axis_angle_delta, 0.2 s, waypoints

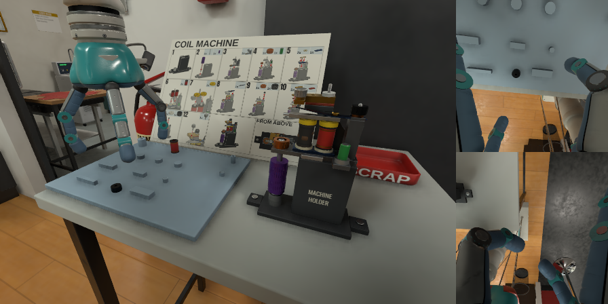R 403 -251 252, 0 0 -100, -69 -73 0, 27, tips 0 -20 111, 94 0 110, 0 20 111, -94 0 110. L 373 290 105, 0 0 -100, 78 -63 0, 97, tips 0 56 124, 95 0 110, 0 -54 123, -92 0 112. Base. Head 22 24. Camera 162 35 212, 85 34 -41, 37 -93 0

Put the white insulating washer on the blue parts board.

right position: 0.0 0.0 0.0; gripper: 2.7; thumb: 0.0 0.0 0.0; index: 0.3 0.0 -0.3; middle: 0.0 0.0 0.0; ring: -0.2 0.0 -0.2
left position: 0.5 -1.6 2.9; rotation: 0.00 0.00 -1.00 9.5; gripper: 8.3; thumb: 0.0 -0.6 0.0; index: 0.1 0.0 -0.1; middle: 0.0 1.1 0.0; ring: -0.4 0.0 -0.4
base: 0.0 0.0 0.0
